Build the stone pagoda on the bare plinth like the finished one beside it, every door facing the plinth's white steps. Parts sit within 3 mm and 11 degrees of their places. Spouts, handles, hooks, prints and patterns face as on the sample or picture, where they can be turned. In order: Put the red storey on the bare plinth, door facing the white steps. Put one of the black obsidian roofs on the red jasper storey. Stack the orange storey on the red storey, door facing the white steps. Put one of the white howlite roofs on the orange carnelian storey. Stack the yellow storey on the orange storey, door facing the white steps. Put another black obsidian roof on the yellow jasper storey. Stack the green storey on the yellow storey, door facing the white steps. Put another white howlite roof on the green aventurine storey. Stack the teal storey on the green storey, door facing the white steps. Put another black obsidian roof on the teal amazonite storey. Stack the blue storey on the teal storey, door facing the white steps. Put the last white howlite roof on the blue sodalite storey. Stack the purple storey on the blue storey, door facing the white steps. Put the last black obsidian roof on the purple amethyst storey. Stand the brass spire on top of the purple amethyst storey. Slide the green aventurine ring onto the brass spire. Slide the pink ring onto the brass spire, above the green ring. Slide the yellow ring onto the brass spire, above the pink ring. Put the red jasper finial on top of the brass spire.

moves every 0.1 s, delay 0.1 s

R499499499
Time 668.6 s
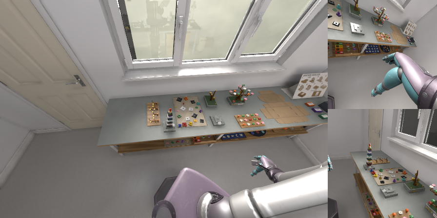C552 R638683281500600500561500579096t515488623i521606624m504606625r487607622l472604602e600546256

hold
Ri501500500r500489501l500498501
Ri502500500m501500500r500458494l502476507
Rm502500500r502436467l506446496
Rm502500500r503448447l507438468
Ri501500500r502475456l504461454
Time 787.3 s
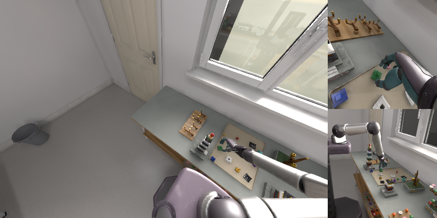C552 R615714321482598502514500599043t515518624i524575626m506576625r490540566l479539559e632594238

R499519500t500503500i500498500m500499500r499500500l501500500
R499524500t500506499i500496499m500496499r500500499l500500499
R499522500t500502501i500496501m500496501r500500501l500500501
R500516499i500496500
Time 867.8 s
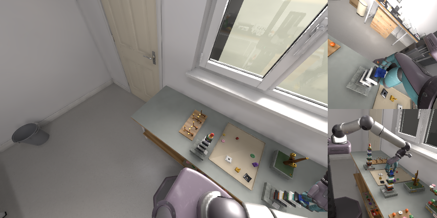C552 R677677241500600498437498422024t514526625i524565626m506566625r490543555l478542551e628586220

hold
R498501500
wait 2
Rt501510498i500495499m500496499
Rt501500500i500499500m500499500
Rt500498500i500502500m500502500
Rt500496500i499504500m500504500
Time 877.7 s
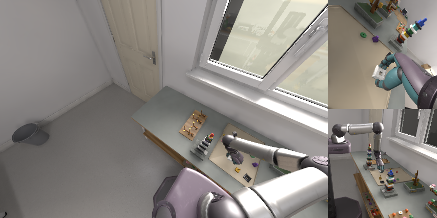C552 R625713299500600500581500441039t515517624i523571626m506570626r490542556l478541551e627595261

R519460478
R530451466500501500500e498453453
R538445458e494448442
R544444451e488447436
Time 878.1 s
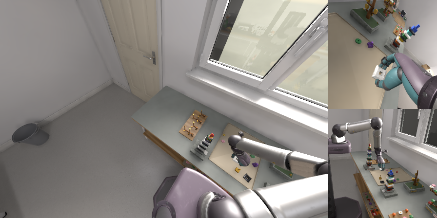C552 R630703293500600500581500441039t515517624i523571626m506570626r490542556l478541551e627586253

R546444448500501500500t500515498i500493498r499501500e482447436
R547445447500502500500e476450438
R547446446
R548446446
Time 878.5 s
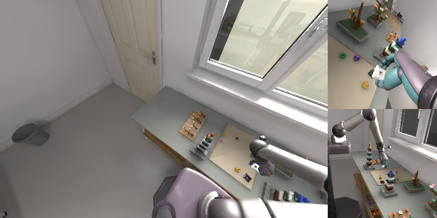C552 R646682276500600500580500439039t514516625i524570625m506570626r490543556l478542551e620564228

R548447446500501499500
R548450447500501499500e467470458
R546456448500502499500e471478463
R543466452e479487469
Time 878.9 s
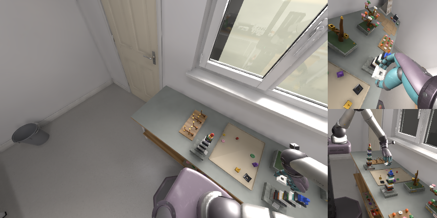C552 R662666259500600500579500438039t514516625i524570625m506570626r489543556l478542551e609554214

R538477456
R531490464
R524501472
R516507481
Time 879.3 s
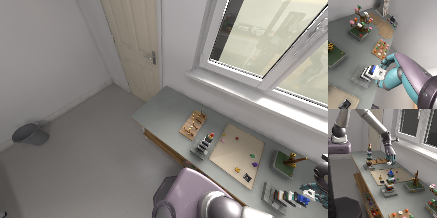C552 R673659246500600500578500437039t514516625i524570625m506570626r489543556l478542551e606552208

R509508488
R504505495
hold
hold
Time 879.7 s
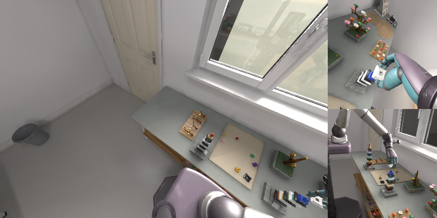C552 R678661241500600500578500437039t514516625i524570625m506570626r489543556l478542551e607554206

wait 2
Rt502515498
hold
R498499500
hold
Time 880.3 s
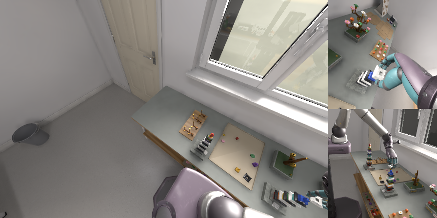C552 R678662241500600500578499437039t515516625i524570625m506570626r489543556l478542551e607554206

hold
R498499500
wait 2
R499504499
R500509498500499500500
R500516498
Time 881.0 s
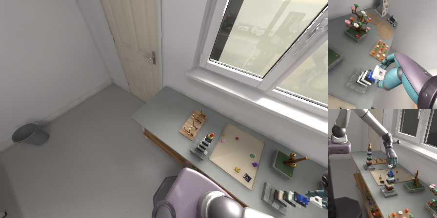C552 R678662241501600500578499437039t515516625i524570625m506570626r489543556l478541551e607554206

R500518498
R500517499
R499513499
R499509499
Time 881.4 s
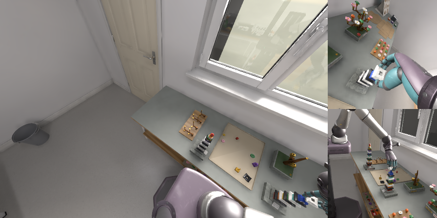C552 R678668241500600500579500438039t515516625i524570625m506570626r489543556l478541551e610558206

R498506499
hold
R499501500
hold
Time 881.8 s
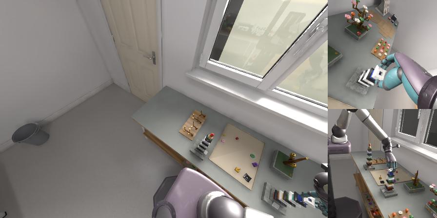C552 R678670240500600500579500438039t515516625i524570625m506570626r489543556l478541551e611559206

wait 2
R499504500
R498508500e504508496
R498511500e505509497
R499509499
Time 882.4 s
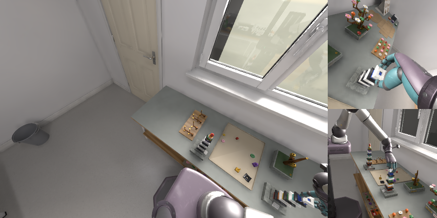C552 R678671241500600500579500438039t515516625i524570625m506570626r489543556l478542551e612560206

hold
R499502500
hold
hold
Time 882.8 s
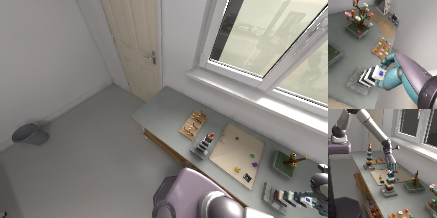C552 R678673240500600500579500438039t515516625i524570625m506570625r489543556l478541551e613561206

Rt501512498i499495499m500495498
Rt500504500i500498500m500498500
Rt500499500i500501500m500501500
Rt500497500i500503500m500503500
Rt500495500i500505500m500505500
Rt500495500i500509500m500510500r500498503l500499501
Rt500499500i500507500m500507500r501497504l501498505
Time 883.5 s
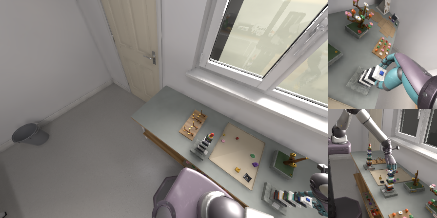C552 R678674241500600500579500438049t515511625i524576625m507576626r490542557l478541551e613562206

Rt500502500i500504500r500498507l500499504
Rr500499505l500499503
Rt500502500r500500504l500500502
R499498499
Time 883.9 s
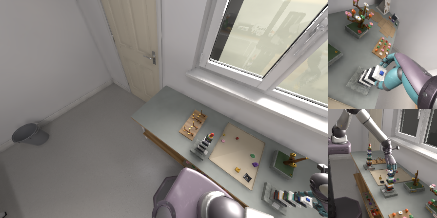C552 R678674241500600500579500438052t515513625i524580625m507580625r490540563l478540556e613562206

Rr500500502l501500502
R499497500r500500502
R499493500l500500502
R499487500t500505500i500495500m500495500l500500502
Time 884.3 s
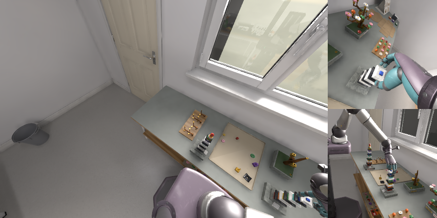C552 R678673241500600500579500438052t515513625i524580625m507580625r490540566l479540558e612561206

R498477501501499500500
R498471504t500505500i500495500m500495500
R497473514500496500500t500505500i500496500m500495500
R495482528500493500500t500502500i500498500m500498500
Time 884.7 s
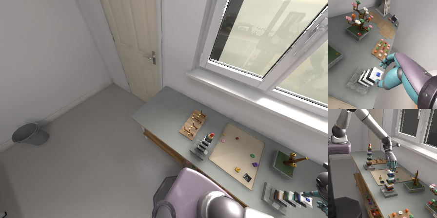C552 R678665242500600500579500439040t515519625i524574625m507574625r490540566l478539559e609556206

R492495549500484500500t500507499i499496500m500496499r500500498l501500499
R490506564500477500500t500502500i500499500m500498500r500501500l501500500e514508519
R489516575500471500500t500507498i500496499m500496499r500500499l500500499e521516522
R489524578500468500500t500499500i500501500m500501500r500500501l500500501e525523524
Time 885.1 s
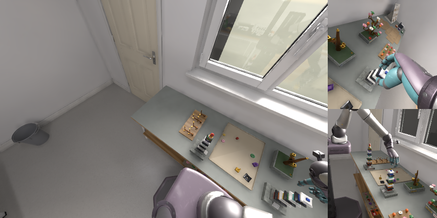C552 R676666260500600500591500457032t515524624i524571625m507571625r490541565l479540559e612558212

R490535574500467500500t500498500i500501500
R490547568500466500500
R491560555500466500500e531546521
R493570542501467500500e530554514
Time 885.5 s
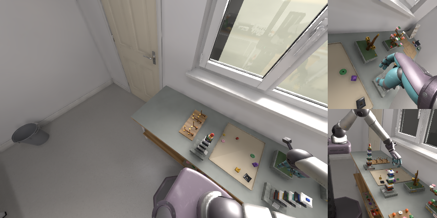C552 R673679282500600499600500494035t515522624i524572625m507572625r490540566l479539560e621568220

R495575526501470500500e527558506
R496575514501474500500e523560501
R498567505501482499500e518556499
R498556501e513548498
